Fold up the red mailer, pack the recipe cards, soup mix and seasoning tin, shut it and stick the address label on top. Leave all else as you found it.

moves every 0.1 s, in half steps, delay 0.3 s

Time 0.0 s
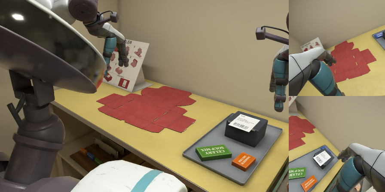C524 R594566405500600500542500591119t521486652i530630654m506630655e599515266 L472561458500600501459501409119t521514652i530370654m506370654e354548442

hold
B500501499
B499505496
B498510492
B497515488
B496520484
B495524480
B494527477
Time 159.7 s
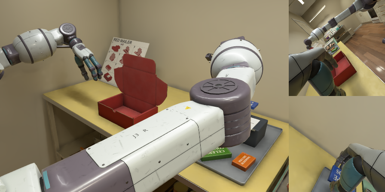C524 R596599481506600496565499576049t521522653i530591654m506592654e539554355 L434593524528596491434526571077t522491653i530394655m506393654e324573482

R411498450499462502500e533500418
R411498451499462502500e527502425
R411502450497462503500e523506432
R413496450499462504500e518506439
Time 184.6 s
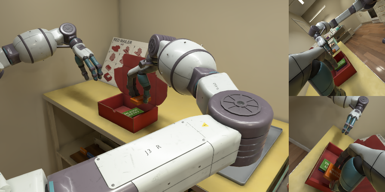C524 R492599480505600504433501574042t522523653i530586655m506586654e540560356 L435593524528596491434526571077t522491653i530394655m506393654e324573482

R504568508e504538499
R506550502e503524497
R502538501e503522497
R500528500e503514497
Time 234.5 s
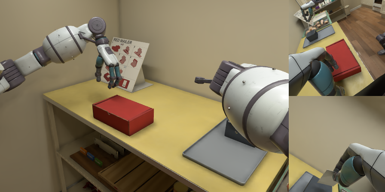C524 R588579439539581543555442560000t522548652i526564654m509556579e555550283 L453595515480598502421482559062t522483653i529401655m506401655e355580488

R434500522504502499500e502500526
R412500532504502499500e501494540
R401498537504504499500e501488549
R397498537506504500500e499490559
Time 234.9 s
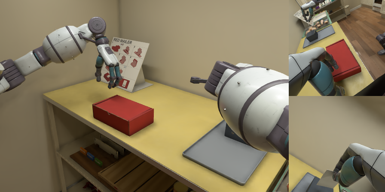C524 R579579442540580545555440558000t522548652i526564654m509556579e555550286 L453595515480598502421482559062t522483653i529401655m506401655e355580488

R395500537506502500500e499494561
R397500537504502499500e496492568
R397500537504504499500e494490576
R395502537504504499500e491488579
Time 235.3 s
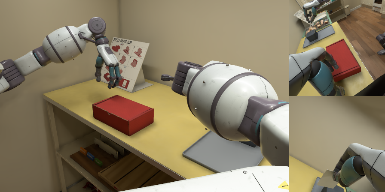C524 R556579450541578548556437554000t522548652i526564654m509556579e555549297 L453595515480598502421482559062t522483653i529401655m506401655e355580488

R395504537504504499500e486490586
R397508537506504500500e483494589
R398510540506502500500e478492592
R397512537504502499500e472496598
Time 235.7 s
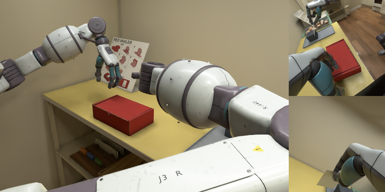C524 R536579457542576550557435550000t522548652i526564654m509556579e553547314 L453595515479598502421482559062t522483653i529401655m506401655e355580488

R397512537505504497500e469498599
R397514537505504497500t502506499i500495499e461502605
R397516537506504500500e458504602
R397518537506502500500e452504600
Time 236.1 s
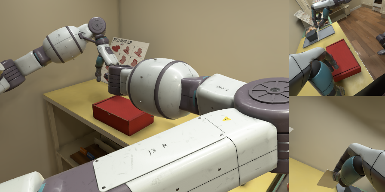C524 R514581465544573552558433546000t522548652i526564654m509556579e547546335 L453595515479598502421482559062t522483653i529401655m506401655e355580488

R399518538504502499500e446508600
R399516536504504499500t502507498i501494498e443510597
R407520532504504499500e441512590
R433530524504502499500e455520565
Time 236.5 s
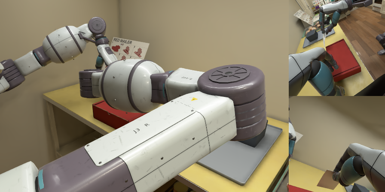C524 R492584473545571555559431542000t522548653i525564654m509556579e537547356 L453595515480598502421482559062t522483653i529401655m506401655e354579488

R462540513e474526540 L503500497
R484548499e489528522 L523508480
R492540493e497520509 L544512464
R490536486e497520508 L556518453
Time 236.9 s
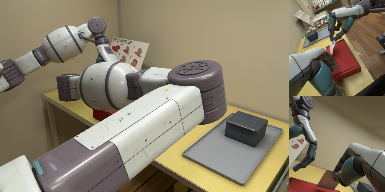C524 R477591478546569556559429539000t522548653i525564654m509556579e527551371 L452596515480598502421482559062t522483653i529401655m506401655e355580488

R488530485t502505498i500496499e495516509 L559518448
R487532487t502504499i500498499m500499501e497520508 L560520446
R489530488m500499502e498516506 L557520449
R494520492 L550518458
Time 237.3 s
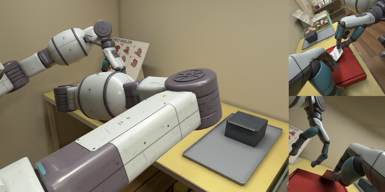C524 R474600476546569556559429538000t522548653i525565655m509556579e526556373 L465599504479598502421482559062t522483653i529401655m506401655e361582488

Ri500497499 L537522466
L520524479
Ri501496499 L505528491
L499528497
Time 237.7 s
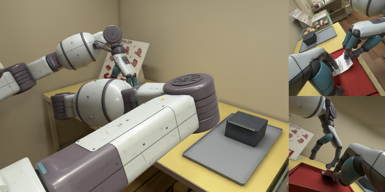C524 R473603474546569556559429539000t522548653i525565654m509555581e526558374 L475604495479598502421482559062t522483653i529401655m506401655e367584488

Rt502504499 L499526497
Ri500496499m500500499 L498518499m500499500
Rt501505499 Lm500497501
Rt501506498i500495498 Li501499500m500496501
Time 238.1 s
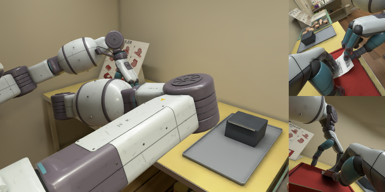C524 R473603474546569556559429539000t523548653i525565655m509555581e526558374 L475608495480598502421483559060t522483653i529402655m506403654e367587487

Rt501507498i501494498m500500499 Li501498500m500495502
Rt501505498i501496498 Lm500494502
Rt500501500i500499500
Rt500499500i500501500m500500501 Lm500493502
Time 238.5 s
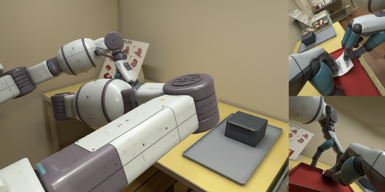C524 R473603474546569556559429539000t523548653i525565655m509555580e526558374 L475608494481598502421484559060t522483654i530402654m506404653e366587487

hold
Rt500499500i500501500 Lm500493503
Rt501499500i500502500 Li501498501m500492503
Rt500496500i499504500
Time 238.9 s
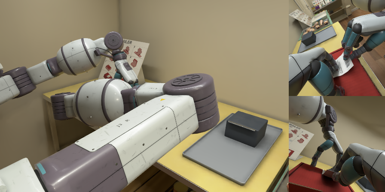C524 R473603474546569556559429539000t522547653i525566655m509555580e526558374 L475608495481598502421484559061t522483654i530401654m506403653e366587487

Rt500492500i499509500m500499503 Lm500491503
Rt500488499i499511500m500500503 Li500498500
Rt500488499i499510500m500499509 Lm499490503
Rt500491499
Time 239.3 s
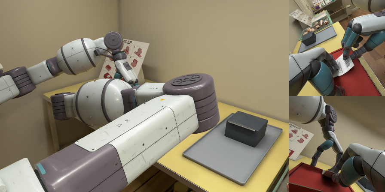C524 R473603474546569556559429539000t522543653i524570654m509555581e526558374 L475608495482598502421484559061t522483654i530401655m506403654e366587487

Rt499494500m500501505
Rt499497500m500500503 Lm499489503
Rt499499500m500500503 Li500500499
R497500497t500501500 Li500501500
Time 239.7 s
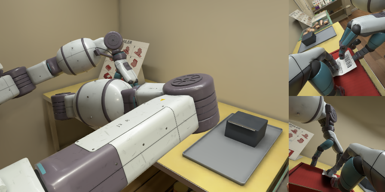C524 R473603475546569556559429538016t522531652i524580654m509554589e526558374 L475608494482598502421484559062t522483654i530399655m506402654e366587487

Rt500505501m500500502 Lm499489502
R500502500t500507501 Li500501500m499488502
R500502500 L501516503
hold
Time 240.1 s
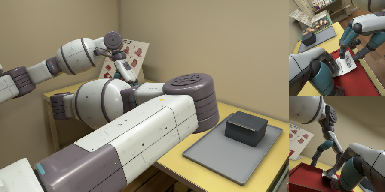C524 R472603474546569556559429539015t521531653i524580654m509554592e526558374 L475608494482598502421484559062t522483653i530400655m506402654e366587487

R500502500
R500502500
R500502500 Lm499488503
R500502500
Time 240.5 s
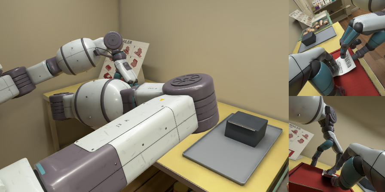C524 R472603473546569556559429539010t521536653i524580654m509554593e526558374 L475608494482598502421484559062t522483653i530401654m506402654e366587487

R500502500 Lm499487503
R500502500
R500502500
R498504499
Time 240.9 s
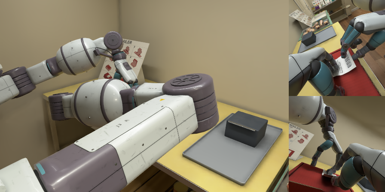C524 R471603473546569556559429539010t521537653i524580654m509554593e526558374 L475608494482598502421484559062t522483653i530401654m506402654e366587487

R499504497 Lm499486503
hold
R500502500
R500502500
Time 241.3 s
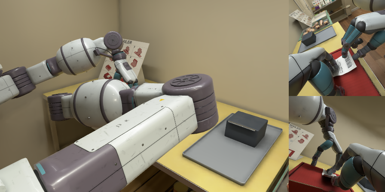C524 R471603472546569556559429539010t521537653i524580654m509554593e526559374 L475608494482598502421484559062t522483653i530401654m506401654e366587487

R500502500
R500502500
R500502500
R500502500
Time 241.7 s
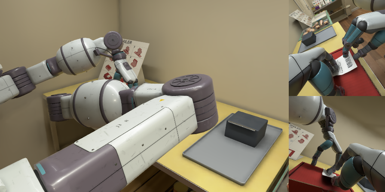C524 R470603472546569556559429539010t521537653i524580654m509554593e526559374 L475608494482598502421484559062t522483653i530401654m506401654e366587487

hold
hold
hold
hold
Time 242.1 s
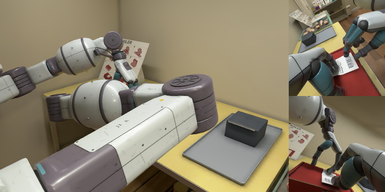C524 R470603471546569556559429539010t521537653i524580654m509554593e526559374 L475608494482598502421484559062t522483653i530401654m506401655e366587487

hold
R503504505 Lm500487502
hold
hold
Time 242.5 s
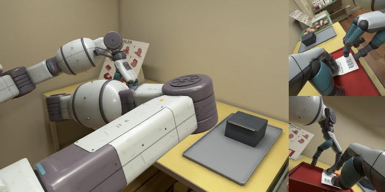C524 R470603471546569556559429539010t521537653i524580654m509554593e526559374 L475608494482598502421484559062t522483653i530401654m506401655e366587487

hold
R496500494
R491500489e494494504
R488498485e494492504
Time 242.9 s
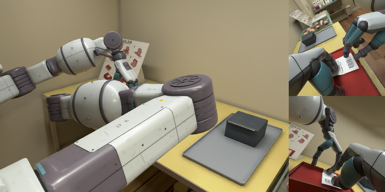C524 R470603472546569556559429539010t521537653i524580654m509554593e526559375 L475608495482598502421484559062t522483653i530401654m506400654e366587487

R490496484498498499500e501492498
R500492481494490500500e516486478
R511486478489482501500e537474451 Lm499488503
R521478475485474499500e549462430 Le504502499
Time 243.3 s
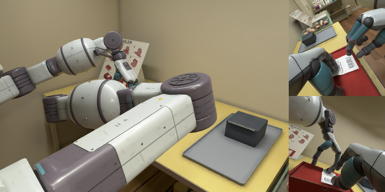C524 R467602468546569556559429539010t521537653i524580654m509554593e525557375 L475608495482598502421484559062t522483653i530401654m506400654e366587487

R524476472482470498500e556460415
R527474471481468500500e556460403 Le506500500
R524474472483468501500e550464401
R520478477485472499500e539472414
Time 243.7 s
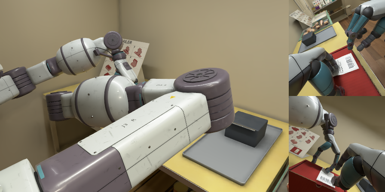C524 R470598463537574556550433556010t521537653i524580654m509554593e534551362 L475608495482598502421484559062t522483653i530401654m506400654e366587487

R516482482487478500500
R511490491493486502500
Lm499488503
hold
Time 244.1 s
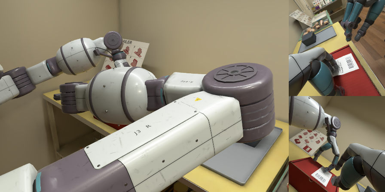C524 R474593457528580553536440571010t521537653i524580654m509554593e543544344 L475608495482598502421484559062t522483653i530401654m506400655e366587487

Lm500488503
R504500501t500497500i499502501 L502514501
R516496495496492501500t500494500i499506500 L501498503
R530492487489482501500t500491500i499509500 L497482503m500489502
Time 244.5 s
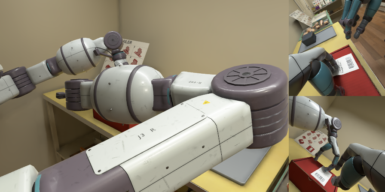C524 R474593457525581553535441573010t521537653i524580654m509554593e544544342 L475608495482598502421484559062t522483653i530401654m506400655e366587487

R544486477487476502500t500489500i499511500e530488404 L487486506501504504500
R548482470486472504500t500489500i499511500e528486389 L478498510501508503500m500503499
R546480469486470504500t500488500i499511500e523484387 L482516509m500509498
R545482473486468504500t500488500i499511500e514480395 L492528504m500510498
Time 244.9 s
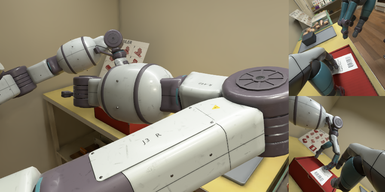C524 R480592454520584550527446580023t521528654i522589655m509554593e548542330 L474605495480598502422483560068t522483653i530401654m506389657e366586488

R549482474486468504500t500488500i499511500e510482400 L499522502
R551482473485470506500t500489500i500511500e506490413 L499514502m500505500
R550482477485470506500t500489500i500511500e506500426 L496498501
R547482480486472504500t500489500i500511500e504506442 L491482497m500504501
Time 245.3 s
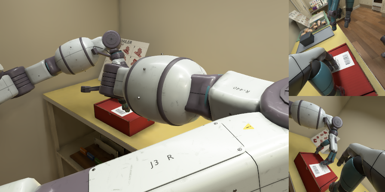C524 R489588447508589544508455589044t521514654i521603655m509554593e551538308 L472608496481598503423484562063t521483653i530401654m506398654e364587487

R540484482489476503500t500491500i500508500e506514458 L477480480499500502500
R529486482492480504500 L463490460m500499500
R516492490 L459502459
R505498497 L465510465e458502499
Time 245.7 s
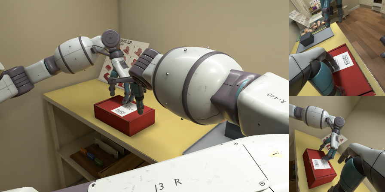C524 R499584442497593535489464593066t521499654i521617655m509554593e553540295 L468605493480598503423483562061t521483654i530401654m506402655e362586488

R499502502498500499500 L478520482
L492526493
L501520498
L500508500
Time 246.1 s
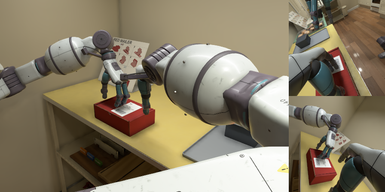C524 R499583441495594534487465593068t521498654i521618655m509554593e553540293 L462607487480598503423482562062t521483654i530401654m506401655e353587487

L502492501
L505478497m500497502
L516484484m500499501
R501500498 L523500476
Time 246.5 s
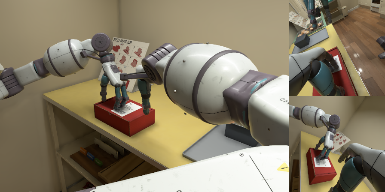C524 R500583441495594534487466593068t521498654i521618655m509554593e553540293 L462608487481598503423483562062t521483654i530401654m506401654e353588487

L518516483m500501499
L508524494
L502520501
L499508502m500499501
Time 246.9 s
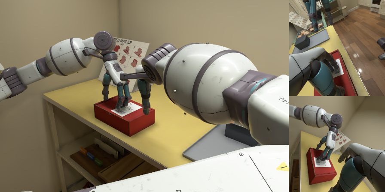C524 R500583441495594534487466593068t521498654i521618655m509554593e553540293 L466608483480598503423483562062t521483654i530401654m506401655e357588487

L500492500
L506478496
L518484485e518486502
L525500477
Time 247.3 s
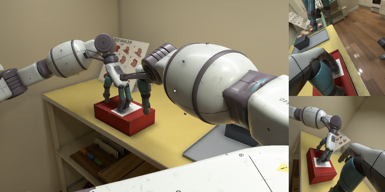C524 R500583441495594534487466593068t521498654i521618655m509554593e553540293 L466608483481598502423483562062t521483654i530401654m506401654e357589487

L517516480
L507524492
L500518500
L499508504
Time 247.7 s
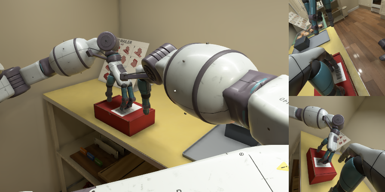C524 R500583441495594534487466593068t521498654i521618655m509554593e553540293 L470607479480598503423483562062t521483654i530401654m506401655e360588487

L501492504
L506478508
L520480521
L535490535
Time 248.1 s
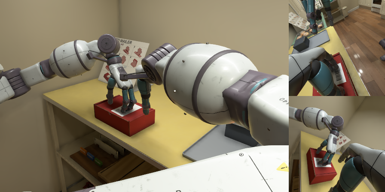C524 R500583441495594534487466593068t521498654i521618655m509554593e553540293 L470608479481598502423483562062t521483654i530401654m506401654e360588487

L538504538
L533512534e534494499
L518520521e515498499
L506524506
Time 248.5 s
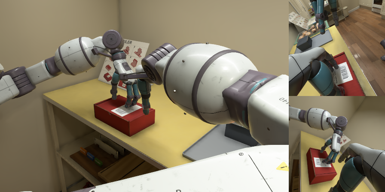C524 R500583441496594534487466593068t521498654i521618655m509554593e553540293 L476605485480598502423483562062t521483654i530401654m506401655e368587487

L500518500
L497514501
hold
Lm500498502
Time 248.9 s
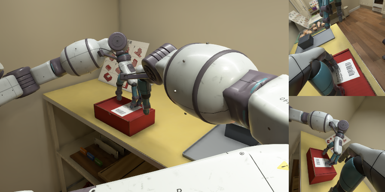C524 R500583441496594534487466593068t521498654i521618655m509554593e553540293 L479608488481598502423484562061t521483654i530401654m506402653e370587487

Lm500497502
hold
Lm500496502
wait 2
R499500502 Lm499495503
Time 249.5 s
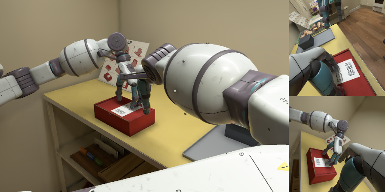C524 R500583441495594534487466593068t521498654i521618655m509554593e553540293 L479608488482598502423484562061t521483654i530401654m506402654e369588487

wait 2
Lm500494502
hold
L499498504t500504500i500497500m500491502
L497470503t500507500i500494500m500486502
L482450509500496500500t500510500i500491500m500482500
L453444520501490496500t500511500i500489500m500490499
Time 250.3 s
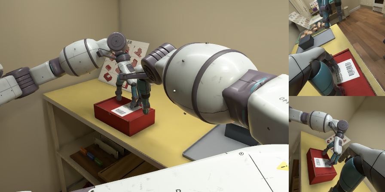C524 R499583441495594534487466593068t521498654i521618655m509554593e553540293 L479608488482598502423484562062t521483654i530401654m506402654e369587487

L425456534501486492500t500511499i500489500m500494498e423484504
L412468543499484489500t500510500i500491500m500498499e403492500
L409476546500484487500t500506500e394496494
L412478544500484487500e398498489
